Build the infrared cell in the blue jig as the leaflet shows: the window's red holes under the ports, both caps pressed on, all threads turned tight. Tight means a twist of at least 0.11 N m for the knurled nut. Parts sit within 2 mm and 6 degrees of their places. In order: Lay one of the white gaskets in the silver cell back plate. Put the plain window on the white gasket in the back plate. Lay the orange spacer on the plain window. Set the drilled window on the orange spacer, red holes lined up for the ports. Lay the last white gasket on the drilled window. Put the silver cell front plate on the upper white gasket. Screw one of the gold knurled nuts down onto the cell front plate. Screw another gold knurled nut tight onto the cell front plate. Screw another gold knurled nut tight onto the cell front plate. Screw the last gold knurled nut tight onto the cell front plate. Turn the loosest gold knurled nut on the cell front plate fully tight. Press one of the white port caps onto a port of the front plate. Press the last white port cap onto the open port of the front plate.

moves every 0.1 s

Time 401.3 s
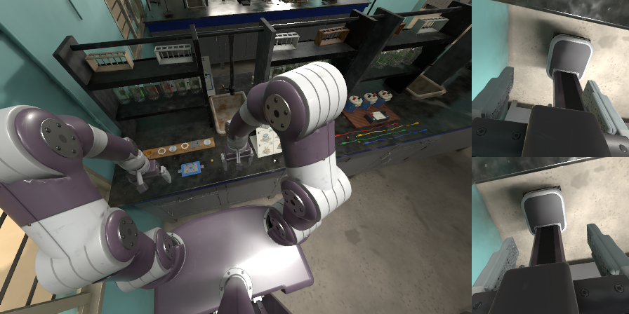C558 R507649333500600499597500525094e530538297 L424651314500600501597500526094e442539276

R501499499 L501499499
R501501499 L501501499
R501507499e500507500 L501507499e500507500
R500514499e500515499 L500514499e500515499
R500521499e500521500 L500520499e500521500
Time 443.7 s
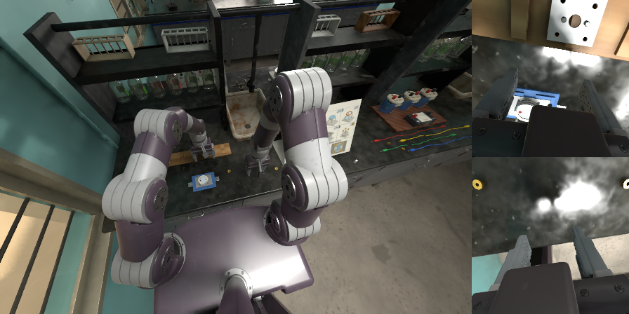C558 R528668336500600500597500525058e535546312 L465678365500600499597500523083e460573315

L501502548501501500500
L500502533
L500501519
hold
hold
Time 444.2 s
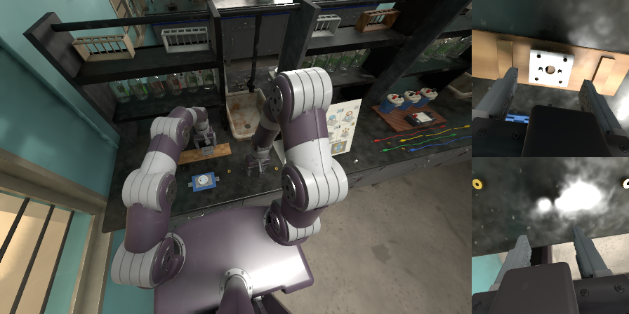C558 R528668336500600500597500525058e535546312 L465679381500600500598500522083e460586322

hold
hold
L500507500501499500500
L500514500500497500500
L500517499500496500500
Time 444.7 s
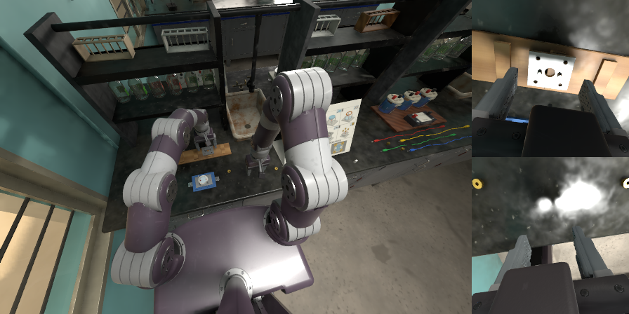C558 R528668336500600500597500525058e535546312 L465682381500600500597500524083e460588323

L500516499
L499515498501499499500
L499512498
L500507499
hold
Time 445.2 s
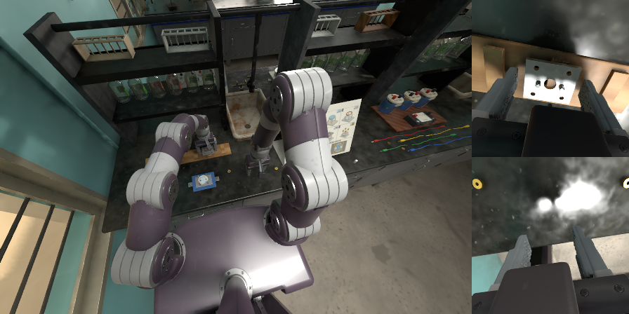C558 R528668336500600500597500525058e535546312 L465689381500600500597499526083e460592324

hold
hold
L499499499500500500476
L499497499
L500491499
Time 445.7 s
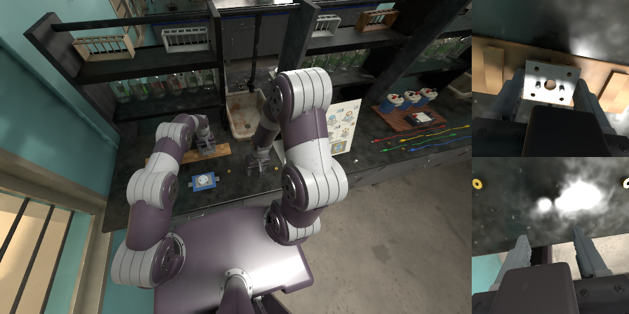C558 R528668336500600500597500525058e535546312 L465689381500600500597499526065e460592324

L500483497
L500476489500500501500
L499474478499500501494
L498482461
L498493445499501500500
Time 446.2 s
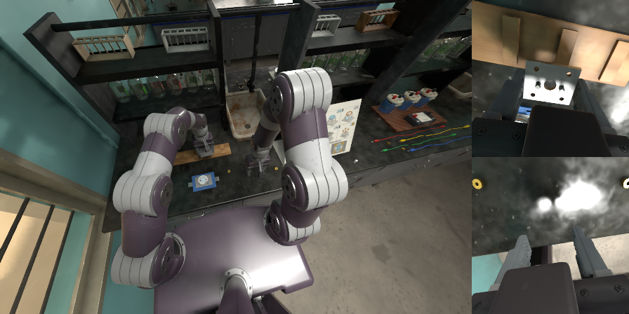C558 R528668336500600500597500525058e535546312 L464680370500600501597500526065e460579319

L498499437
L497500436499501500500
L497500438
L498500443
L498500457
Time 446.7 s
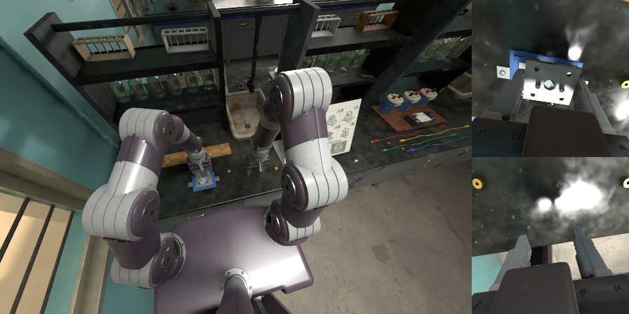C558 R528668336500600500597500525058e535546312 L464681340500600501597500525065e460564306

L499500472499501500500
L499500486
hold
hold
hold
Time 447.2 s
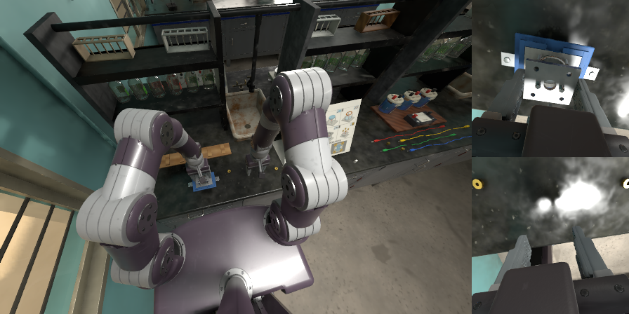C558 R528668336500600500597500525058e535546312 L464681335500600500597500524065e460562303

L500501498
L501504498500499500500
L500507499
L500508499
L500508500
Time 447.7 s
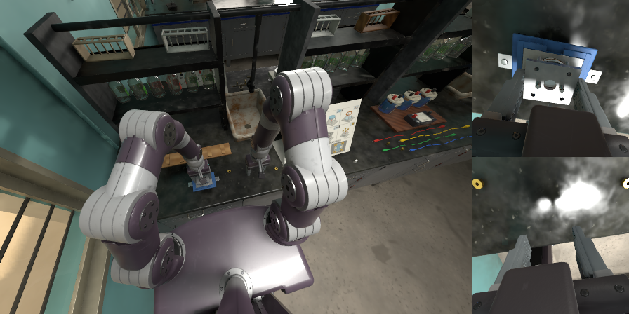C558 R528668336500600500597500525058e535546312 L464684335500600499597500525065e460564305

L500507499
L500505499
L500503499
L500502499
hold
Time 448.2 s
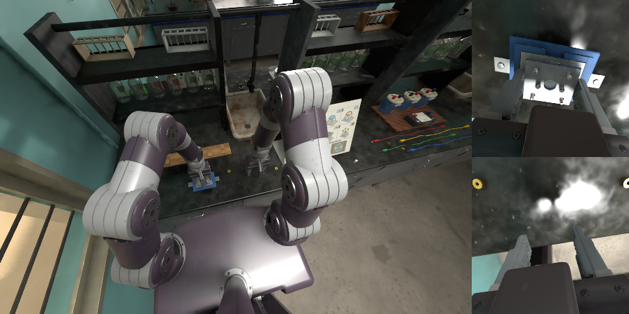C558 R528668336500600500597500525058e535546312 L464687335500600500597500525065e460567307

hold
R494502501501489500482 L500499499501500500510
R487504504501477500500 L500498499500500500509
R478507507500463500500 L499491499500500500500
R472510509500452500500 L498482500
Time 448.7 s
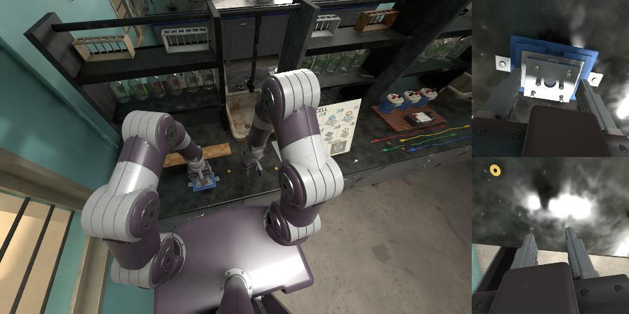C558 R522671338500600500579500561040e531548314 L464685335500600500597500525074e460565306

R469512511500446500500 L491474502
R469512511500444500500 L481472505
R468511510500444500500 L464478509
R468511511501444500500 L449486515
R468511511501444500500 L440490518
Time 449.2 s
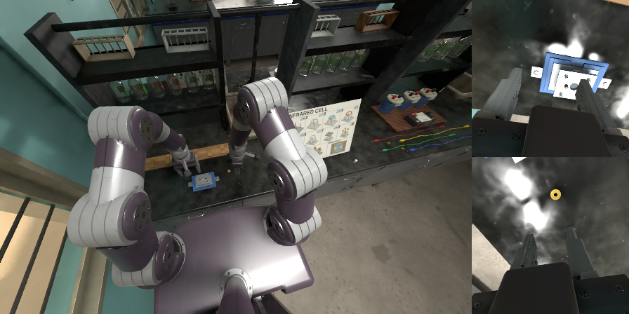C558 R505677344501600500490500599040e520556320 L447674340500600500597500525074e451559302

R470511511500447500500 L438491518
R476509508500457500500 L438491518
R483506505501469501500 L439491518
R492503502501484501500 L441491517
R498500500 L446491515
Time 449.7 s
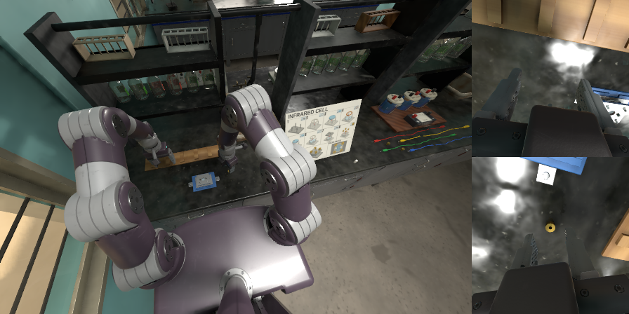C558 R496681347501600500437500578040e513562322 L415669349500600500597500525074e434562303

L459493511
L474496507
R501499500500500500500 L487498503
L496499501500500500500
hold
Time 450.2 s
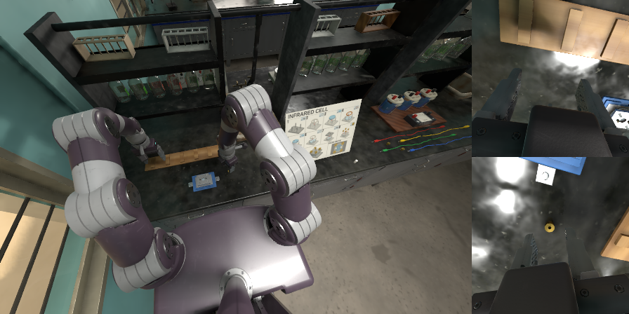C558 R496681348500600500437500578040e513562322 L405668352500600500597500525074e427565305

R501500499
hold
hold
R502499499 L502499499
hold
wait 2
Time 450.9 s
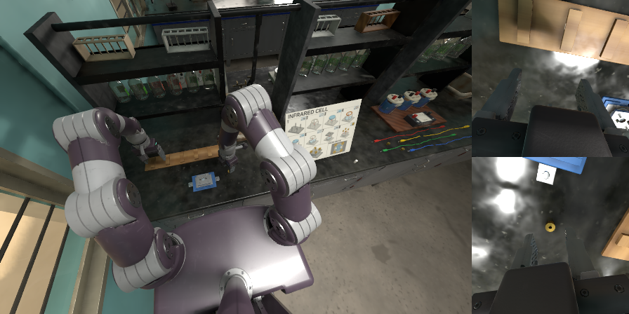C558 R496681348500600500437500578040e513562322 L405668352500600500597500525074e427565305

R501506500
R502514500
R502517499
R502516499500500501500
R502515499
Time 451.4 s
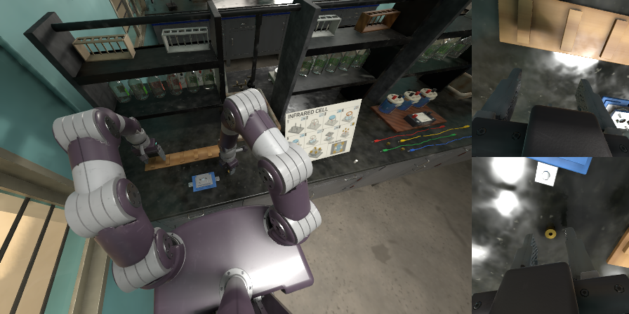C558 R497687348500600500437500578040e512567325 L405668352500600500597500525074e428565305

R502512499
R501506499
R500502499
hold
hold
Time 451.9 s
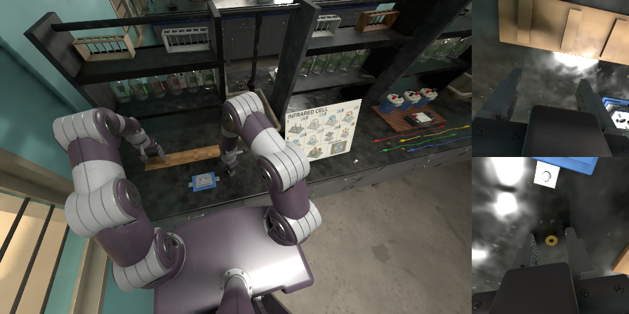C558 R497691348500600500437500578040e511570327 L405668352500600500597500525074e428565305

hold
hold
R501499499500500500470
hold
hold
hold
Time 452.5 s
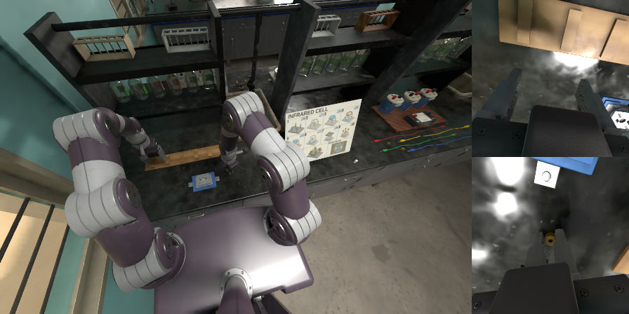C558 R497691348500600500437500578014e511570326 L405668352500600500597500525074e428565305

R501495500
R501487500
R500477499
R499468498
R495467498500493500500
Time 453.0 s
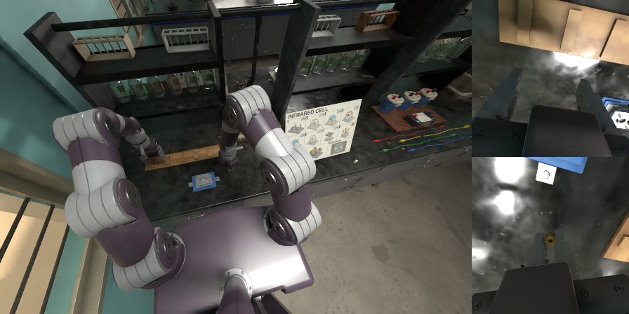C558 R496681348500600501436499577014e513563323 L405668352500600500597500525074e427565305

R487473496500481500500
R479483494500468499500
R472493491500457499500
R467500490500451500500
R465503489500449500500
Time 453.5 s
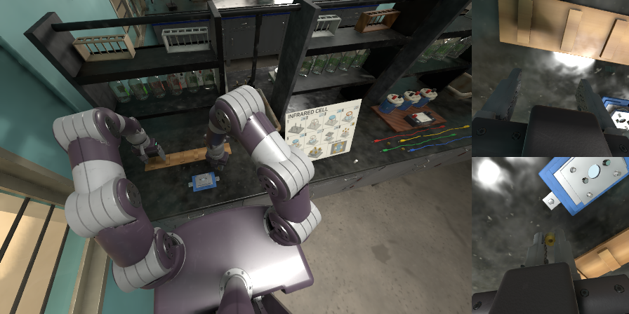C558 R483675344501600500402501518014e508559316 L405668352500600500597500525074e428565305

R465503489500449500500
R466503490500449501500
R471502491500456501500
R479502493500468501500
R488501495500481501500
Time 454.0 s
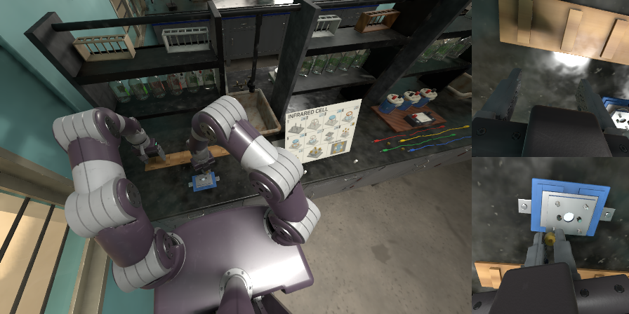C558 R468677339500600500416500446014e499563313 L406668352500600500597500525074e428565305

R495500498
R500499499500498500500
hold
hold
R501504500
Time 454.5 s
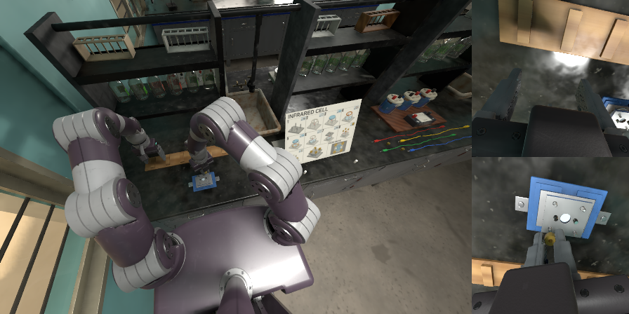C558 R467677339500600500418500443014e499564313 L405668352500600500597500525074e428565305

R501509500
R502509500
R502506499
R501505499
R501505499
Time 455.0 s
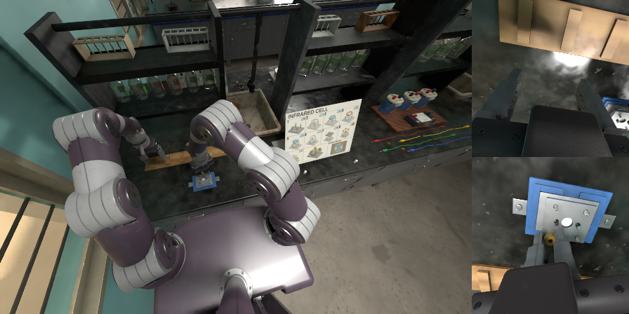C558 R467681339500600500418500443014e497567314 L405668352500600500597500525074e428565305

R501504499
R502503499
hold
hold
R502501499499525501500
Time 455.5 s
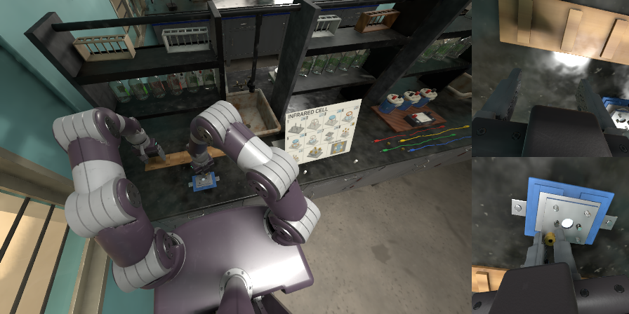C558 R467682339500600500418500443014e497568314 L405668352500600500597500525074e428565305

R502500499499549501500
R502500499500560500500
R502500499500561500500
R501500499499561500500
R501500499499561501500
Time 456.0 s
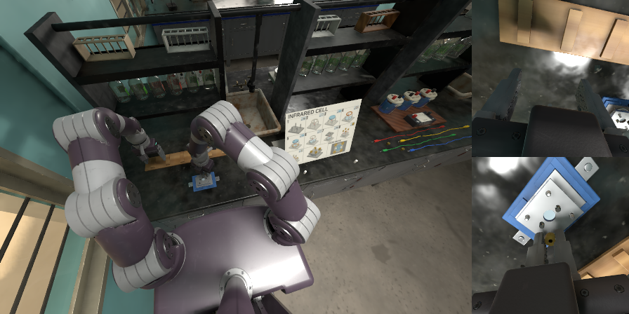C558 R468682339500600500413500549014e497568314 L405668352500600500597500525074e428565305

R501500499499561501500
R501500499500561501500
R501500499499561500500
R501500499499561500500
R501500499499561501500
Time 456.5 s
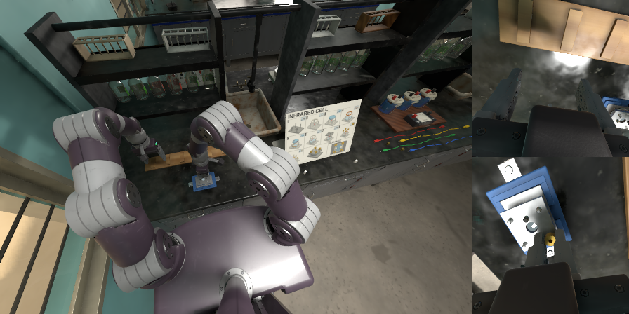C558 R468682339500600500505500600014e497568314 L405668352500600500597500525074e428565305

R501500499500560501500
R501500499500560501500
R501500499500561501500
R501500499499561501500
R501500499499561501500
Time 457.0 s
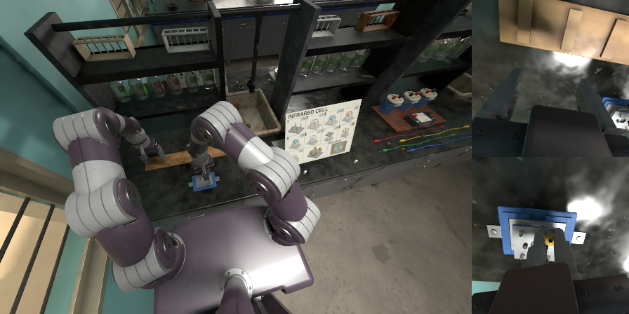C558 R468682339500600500591500540014e497568314 L405668352500600500597500525074e428565305

R501500500499561501500
R501500500500560501500
R501500500500560501500
R501500500500561501500
R501500500499561501500
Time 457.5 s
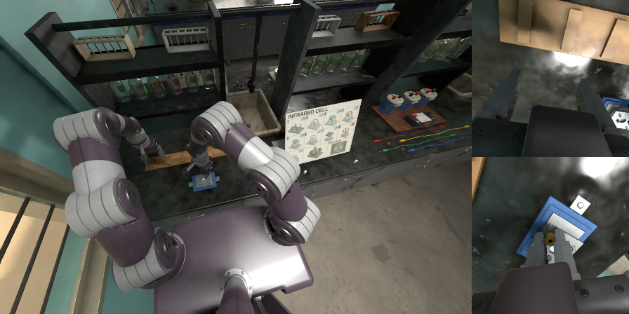C558 R467682339500600500577500436014e497568314 L406668352500600500597500525074e428565305

R501500500500561501500
R502500499500561500500
R502500499500561500500
R502500499500561501500
R502500499500557501510
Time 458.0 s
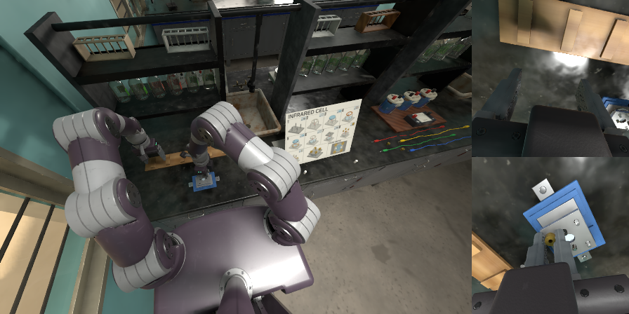C558 R467682339499600500478500403014e497568314 L406668352500600500597500525074e428565305

R502500499499536500509
hold
R500499500500502500500
R500499499501496500500
R501499499501476500500
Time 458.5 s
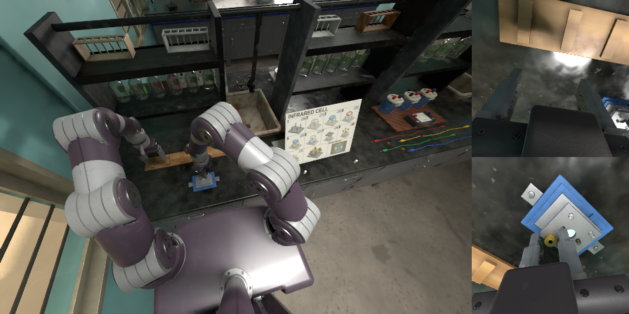C558 R467683339500600500463500407023e497568314 L405668352500600500597500525074e428565305

R502499499500455500500
R502499500500444500500
R501499500500442500500
R501499499501442500500
R501499499501442500500
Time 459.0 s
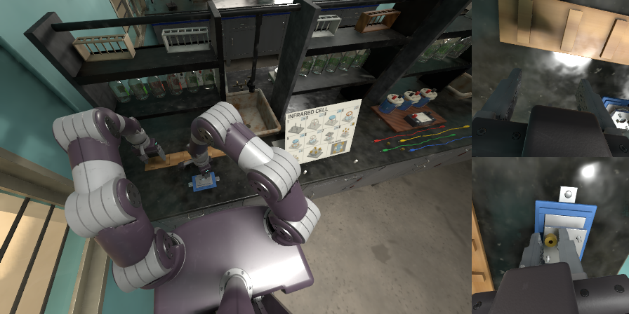C558 R467683339500600500559501419023e497568314 L405668352500600500597500525074e428565305

R501499499500442499500
R501499499500443499500e497499503 Le500502501
R501499499500442500500
R501499500500442500500
R501500500500442500500
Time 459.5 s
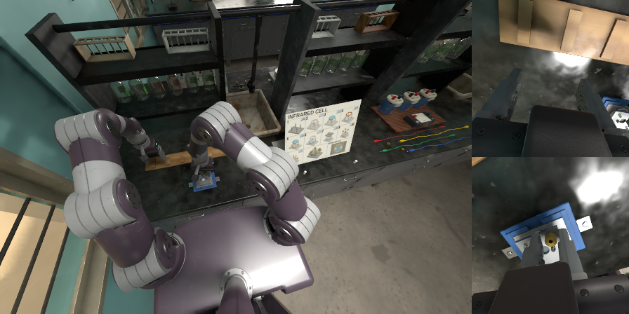C558 R467683339500600500599500511023e497568315 L405669352500600500597500525074e428566305

R501499499501442500500
R501499499501442500500
R501499499501442499500
R502499499500443499500
R502499499500443499500
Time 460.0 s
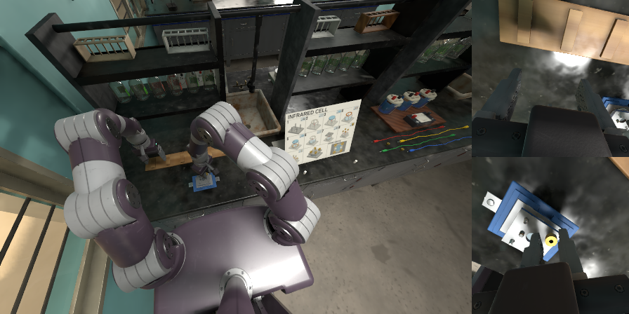C558 R468683339500600500539500592023e497568315 L405669352500600500597500525074e428566305

R501499500500442500500
R501499500501442500500
R501499499501442500500
R501499499501442500500
R501499499500442500500
